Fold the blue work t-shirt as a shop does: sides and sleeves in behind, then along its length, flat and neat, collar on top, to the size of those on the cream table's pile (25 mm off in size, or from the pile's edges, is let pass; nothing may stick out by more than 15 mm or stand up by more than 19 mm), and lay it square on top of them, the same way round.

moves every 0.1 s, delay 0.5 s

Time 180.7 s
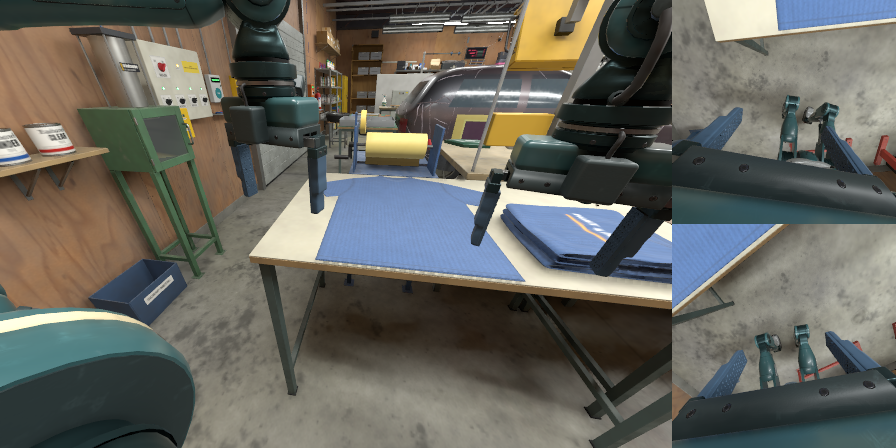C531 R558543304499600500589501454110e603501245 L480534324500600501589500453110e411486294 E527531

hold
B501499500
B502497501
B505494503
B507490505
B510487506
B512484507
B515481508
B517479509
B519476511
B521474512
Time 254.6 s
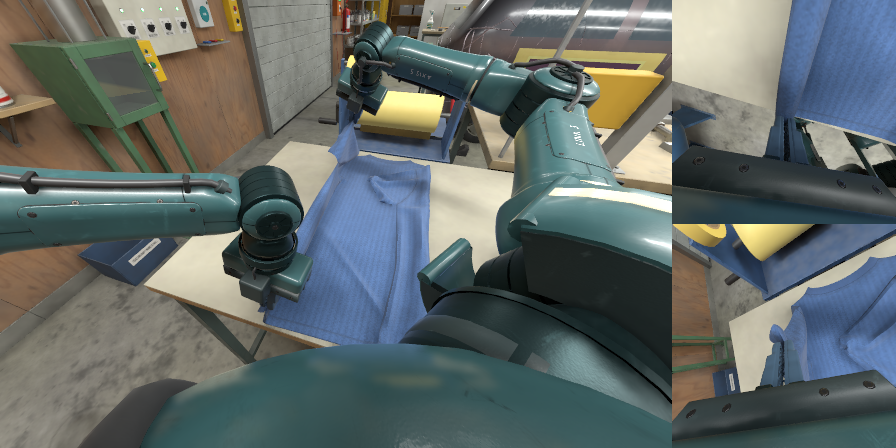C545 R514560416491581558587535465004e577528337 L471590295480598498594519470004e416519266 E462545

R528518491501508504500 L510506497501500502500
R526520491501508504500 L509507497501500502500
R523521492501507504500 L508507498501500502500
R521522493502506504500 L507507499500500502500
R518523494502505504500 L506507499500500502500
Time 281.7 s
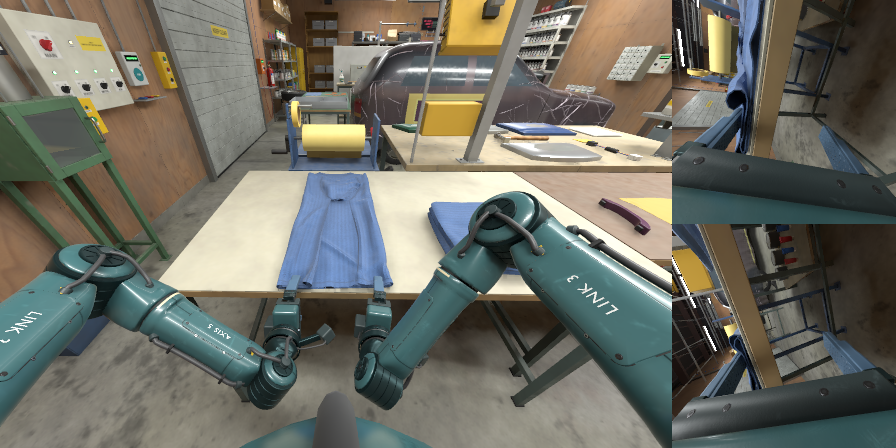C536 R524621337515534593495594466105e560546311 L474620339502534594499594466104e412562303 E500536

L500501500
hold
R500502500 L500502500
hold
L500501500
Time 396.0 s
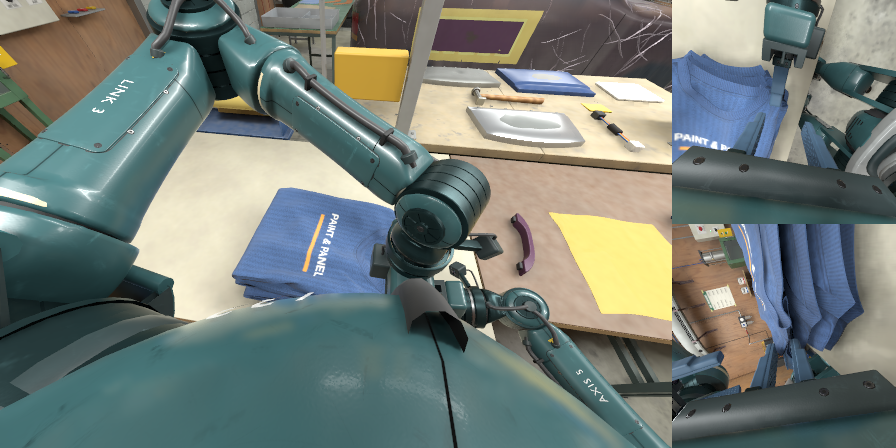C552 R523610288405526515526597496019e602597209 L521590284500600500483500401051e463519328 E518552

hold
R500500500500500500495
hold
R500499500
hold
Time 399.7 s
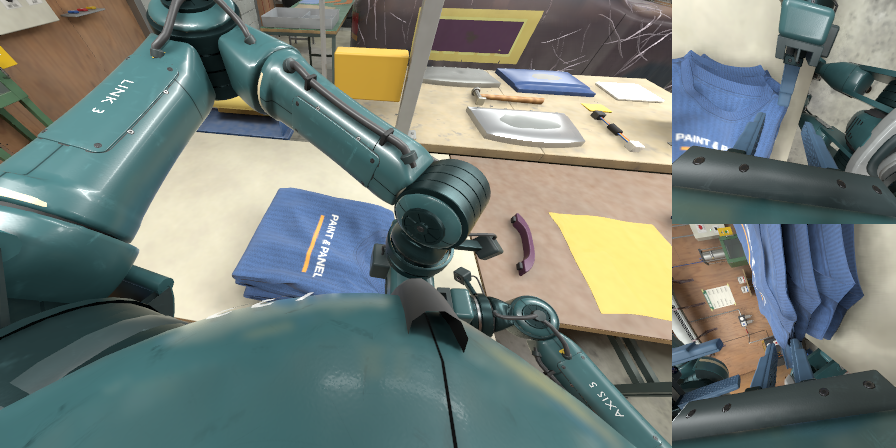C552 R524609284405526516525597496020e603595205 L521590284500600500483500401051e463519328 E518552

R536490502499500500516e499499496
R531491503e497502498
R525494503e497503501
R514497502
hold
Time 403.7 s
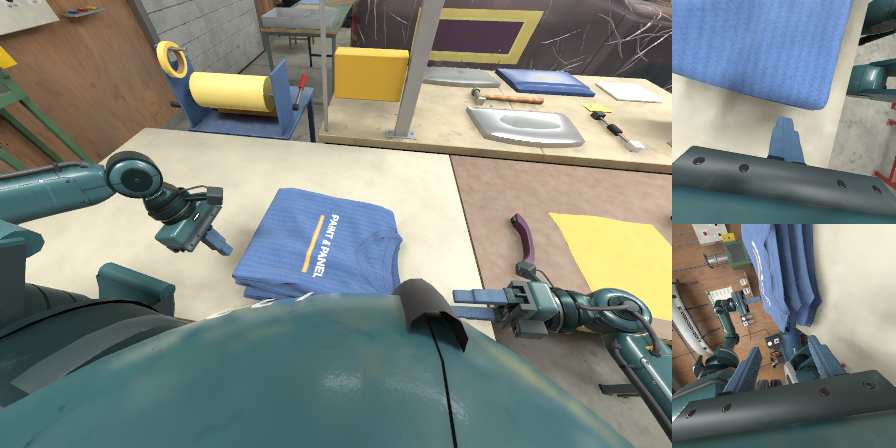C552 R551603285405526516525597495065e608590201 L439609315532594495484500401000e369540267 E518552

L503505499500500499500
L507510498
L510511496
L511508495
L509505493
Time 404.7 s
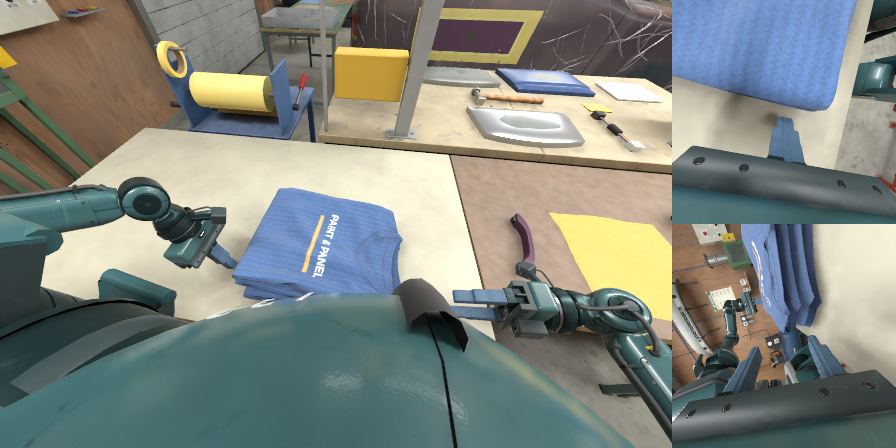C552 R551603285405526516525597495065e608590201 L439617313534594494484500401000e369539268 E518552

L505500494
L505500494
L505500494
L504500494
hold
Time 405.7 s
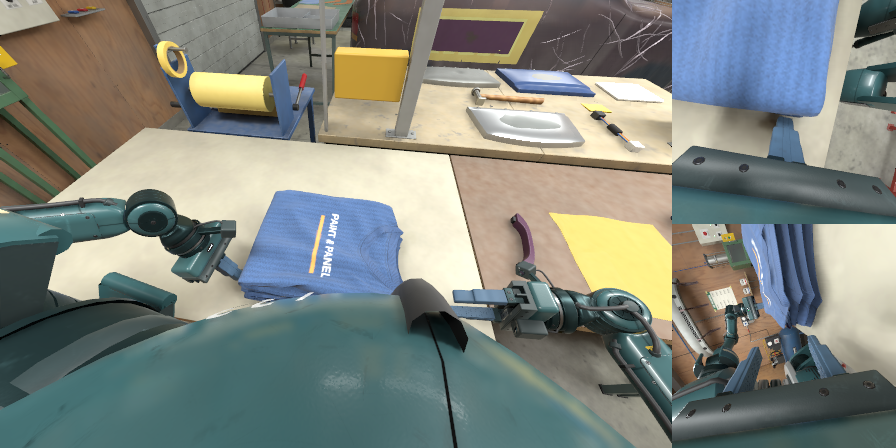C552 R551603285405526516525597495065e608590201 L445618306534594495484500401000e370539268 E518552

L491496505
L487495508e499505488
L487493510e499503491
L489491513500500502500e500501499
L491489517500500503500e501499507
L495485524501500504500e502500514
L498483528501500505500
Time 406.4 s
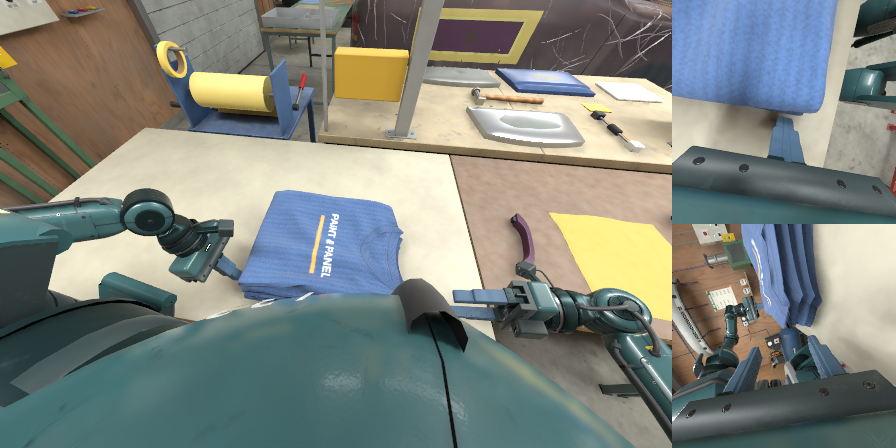C552 R551603285405526516525597495065e608590201 L443617306534594495484500401000e369539267 E518552

L502481532501500506500
L506481536500500506500
L510482539498500507500
L512485539496501508500
L515487539494501510500
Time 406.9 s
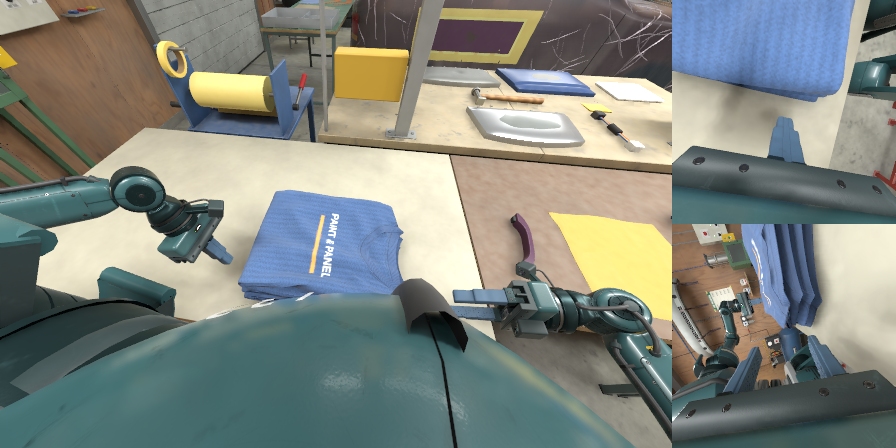C552 R551603285405526516525597495065e608590201 L438612315531595495484500401000e369540267 E518552

L517490538493501510500
L520493537492501510500e540487552
L523495536492501510500e547487550
L527498535492501510500e553489546
L530500533492501508500e555496540
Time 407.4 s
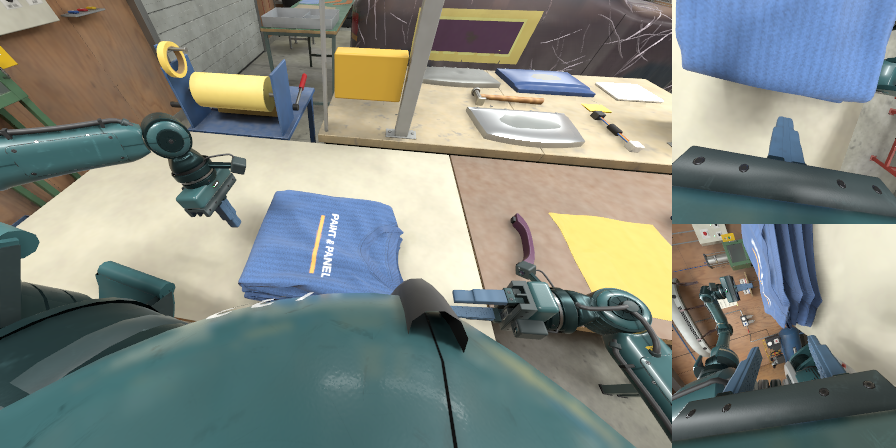C552 R551603285405526516525597495065e608590201 L442602334519598492483496401000e376536289 E518552

L532501531492501505500
L532504529492500503500
L532507525491500502500
L532509521491500501500
L529512515493500501500
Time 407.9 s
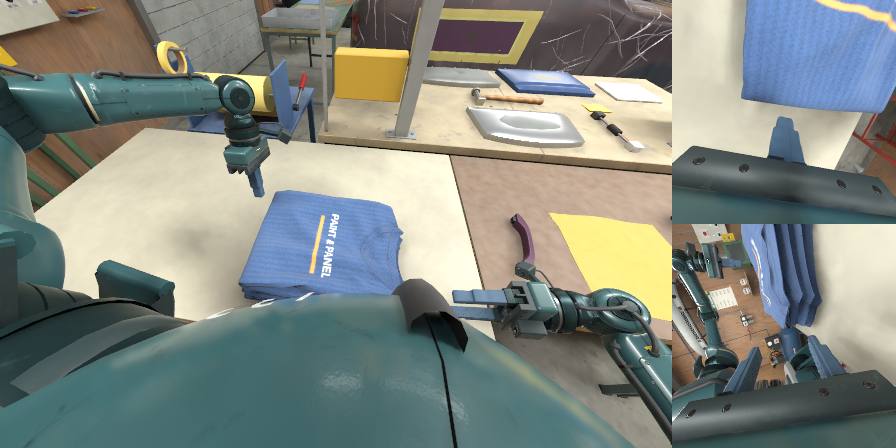C552 R551603285405526516525597495065e608590201 L453598353500597477484477404000e400529317 E518552

L525515511494500501500
L521517506495500501500
L519519502496500501500
L515518499
L513518497498500500500
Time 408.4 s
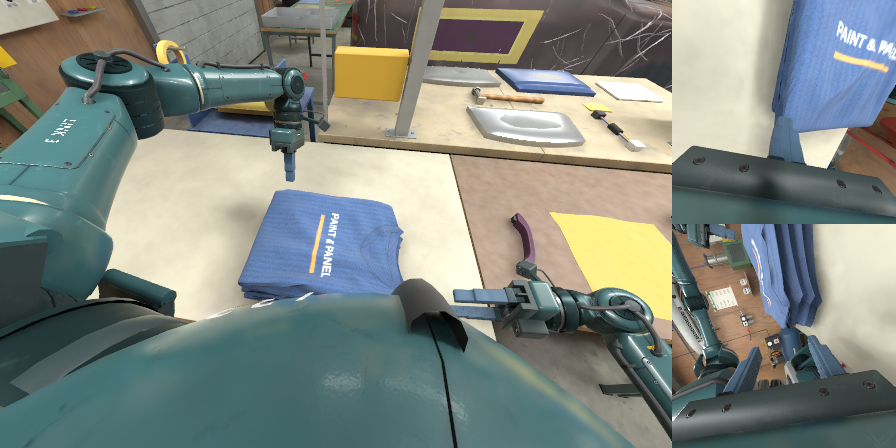C552 R551603285405526516525597495065e608590201 L469600367494592462485462409000e430534331 E518552

L511517497498500500500
L510515497498499501500
L506509498
L502503499500500500500
hold
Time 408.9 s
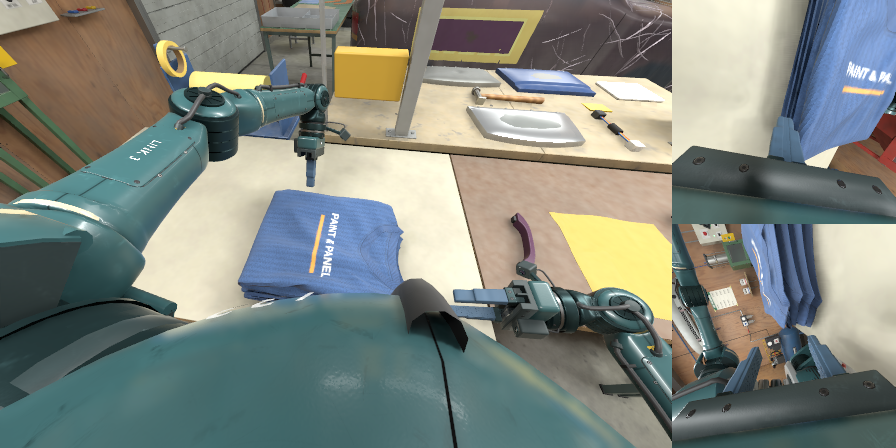C552 R551603285405526516525597495065e608590201 L482609370492588453486452413000e452544332 E518552

hold
L502503496
L503507492
L503507491
L504505491
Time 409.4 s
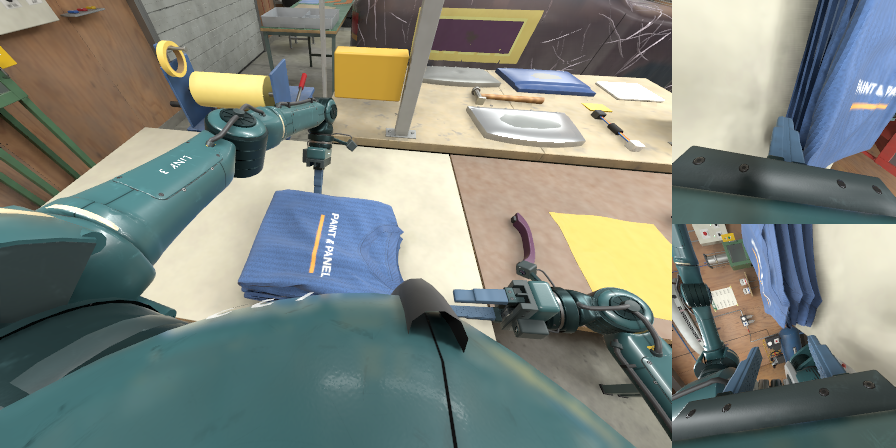C552 R551603285405526516525597495065e608590201 L486615369492586450486450415000e460550330 E518552

L505503492e493495501
L505502493
L505500494
L505500494
L505500494
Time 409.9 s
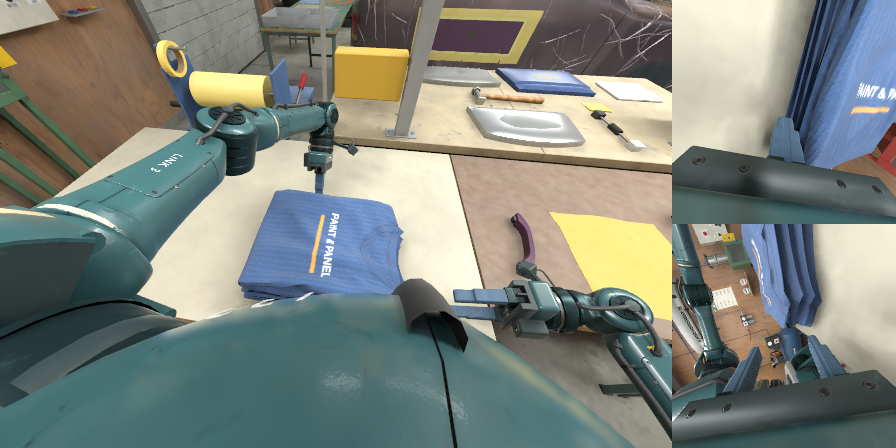C552 R551603285405526516525597495065e608590201 L487617366492587451486450415000e456549330 E518552

L505500494
L504500495
hold
hold
hold
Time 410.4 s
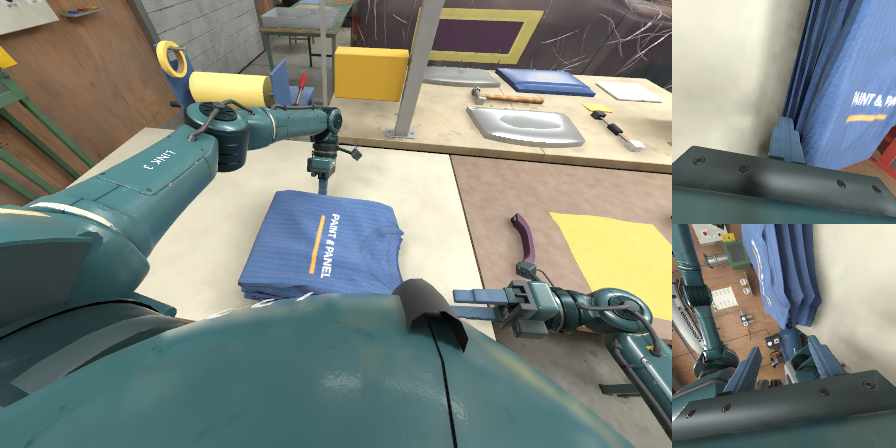C552 R551603285405526516525597495065e608590201 L489618363492587451486450414000e453548331 E518552

R502498501500500499504 L499497505
R505496502500500498507 L499493510
R506495503500500497500 L498490513500501500500
R507494503500500497504 L496488514501501500500
R508493504500500497500 L492484513504500500500
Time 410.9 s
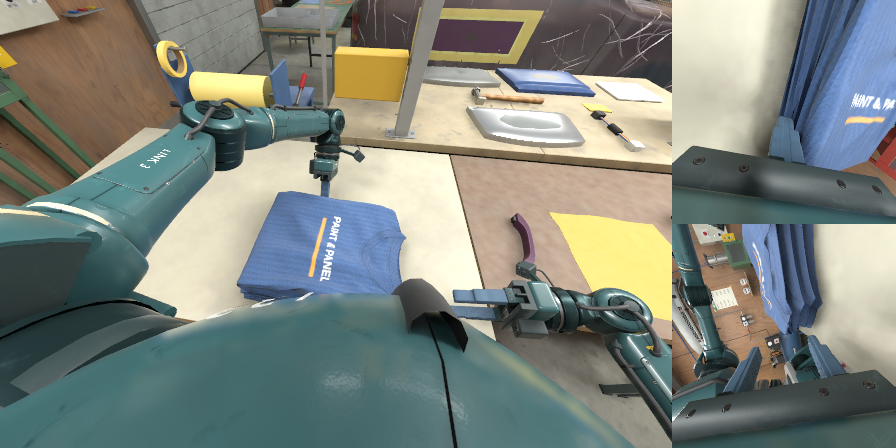C552 R551603285405526516525597495065e608590201 L491618361492587451486450415000e452548331 E518552

R508493504499500497503 L488481512507500500500
R509492504499500496500 L483477508508500499500
R510492504500500496504 L479473504509500498510
R510492505500500496500e504497501 L475471501510500498508e450469498
R510491505499500496503e507493507 L472470498510500498521
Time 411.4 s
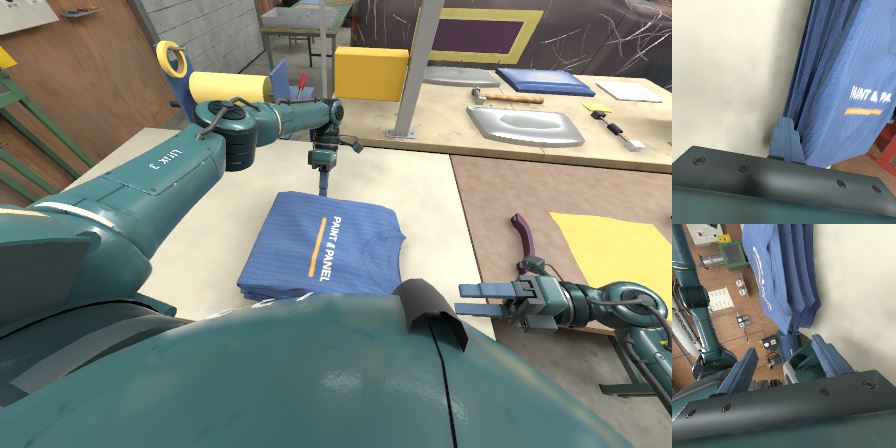C552 R554601286406530516529595495076e610588202 L489614366492587451485451414000e457547331 E518552

R510491505499500496500 L469471494509500499500
R511491505499500496504 L466472492509500499528
R511490505500500496500 L464476490507500499500
R511490505500500495503 L463480488506500499526
R510491505499500495500 L464485487505500499500
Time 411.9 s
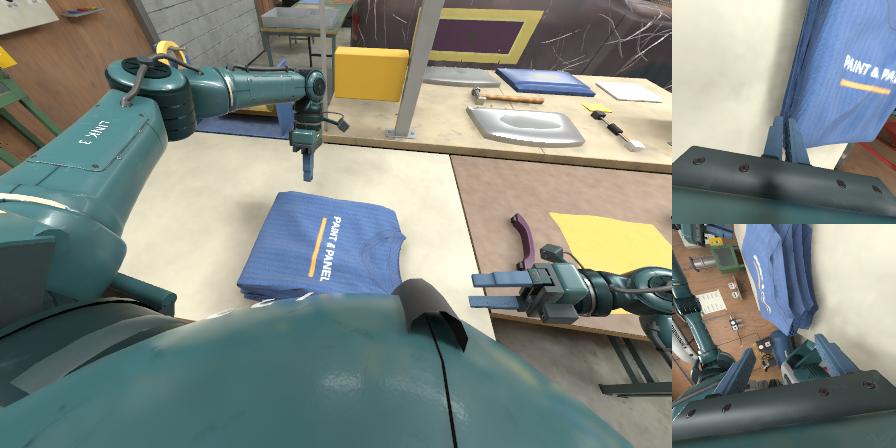C552 R559597288408536515536593494086e613585205 L479600369494594467484466407006e437535332 E518552

R510491505499500496503 L464487486505500499523
R511491505499500496500 L464491485505500499500e464498475
R511491505499500496504 L464494485504500499522e466499473
R510491505500500496500 L465497485504500500500
R509492505500500496503 L467498485504500500522
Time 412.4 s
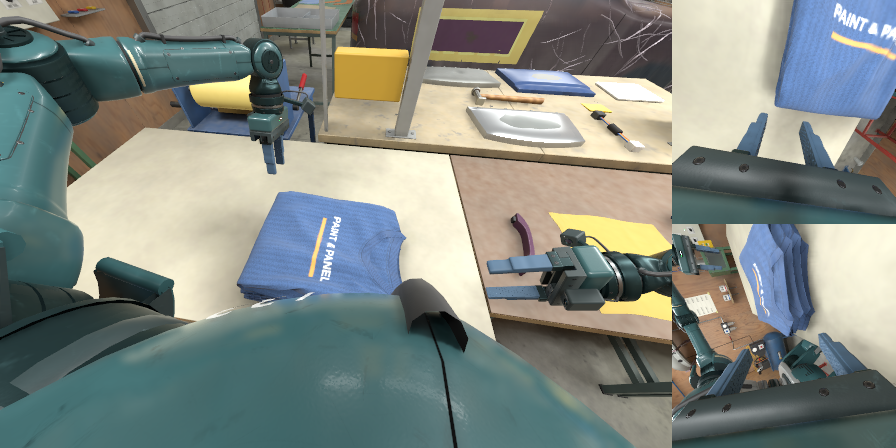C552 R565591291411544515543590493093e617581208 L460587364497598481484481403050e412525323 E518552

R509492504499500496500 L468499484505500500500
R509492504499500496504 L469500485504500499517
R508493504500500497500 L472501486504500499500
R507494503500500497503 L475502488503500500500
R506495503500500497500 L477502489503500500500
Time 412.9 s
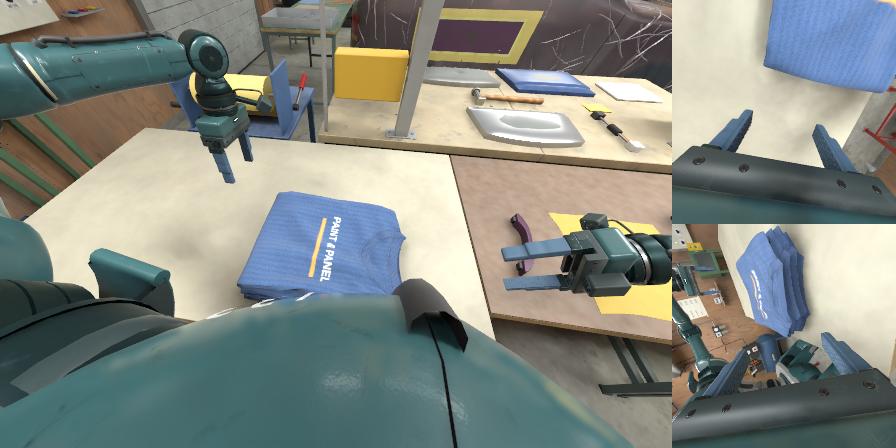C552 R571587293415551514550586492103e620577212 L441584356498600490484490402089e392525309 E518552

R505496503500500498500 L481501491502500500500
R503498501 L489501494501500500500
hold
R501500500 L500500500
hold
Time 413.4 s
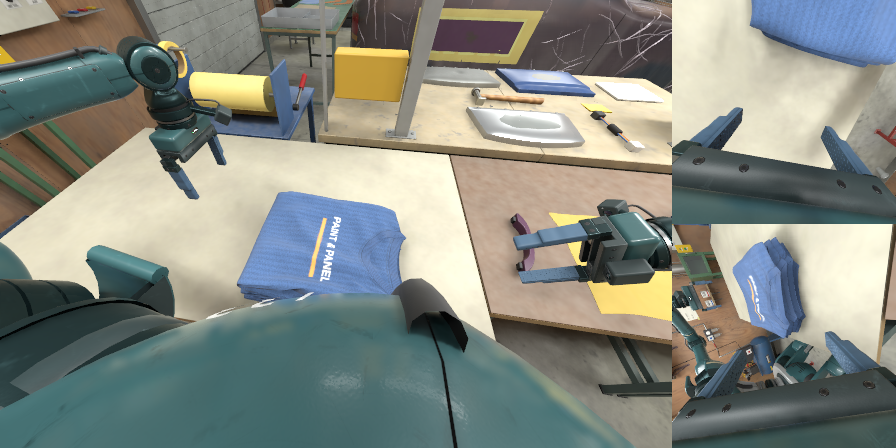C552 R575583295418556514556583491110e622574216 L426584349500600498484498401110e379531294 E518552

hold
hold
hold
hold
hold
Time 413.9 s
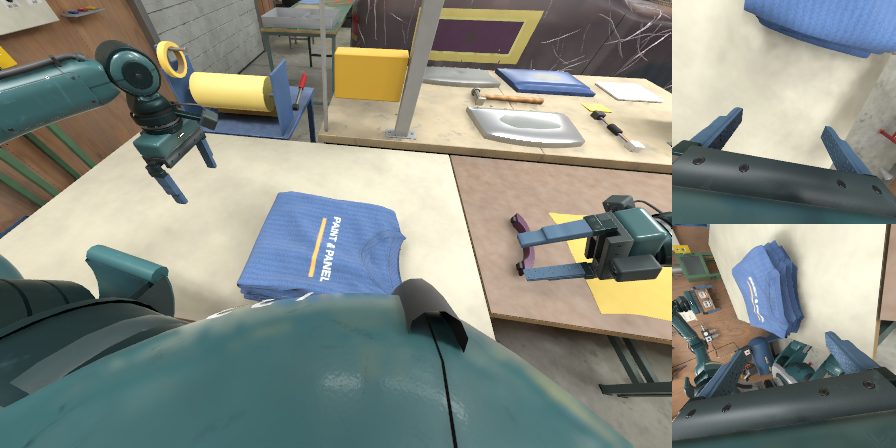C552 R576582296419557513556582491110e623573217 L422585347500600500484500401110e376534288 E518552

hold
hold
hold
hold
hold
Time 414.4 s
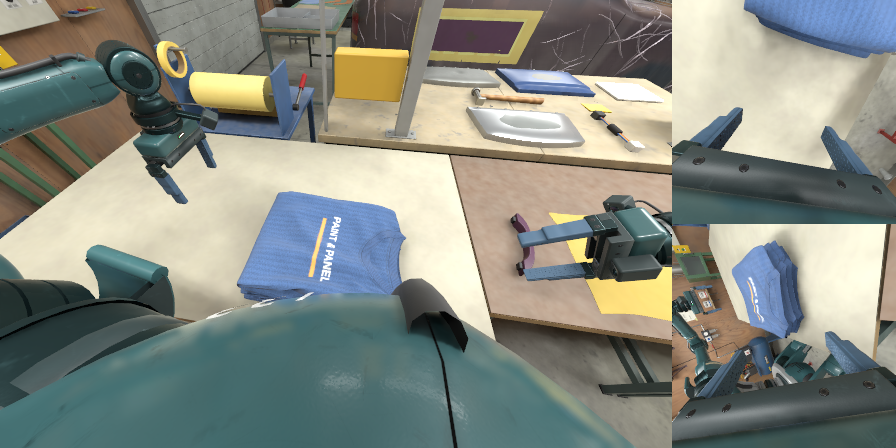C552 R576582296419557513556582491110e623573217 L422585347500600500484500401110e376534289 E518552

done
